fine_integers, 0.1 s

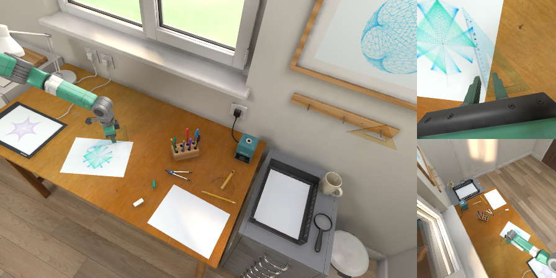R 171 300 780, 0 0 -100, -69 72 0, 26. Base. Camera 861 -249 1826, -19 58 -79, 91 41 8
17142,29973,78048,11695,-29138,43,2620,0,0,0

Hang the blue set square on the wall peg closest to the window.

17170,29950,76840,11704,-29164,24,2620,-18,1,0
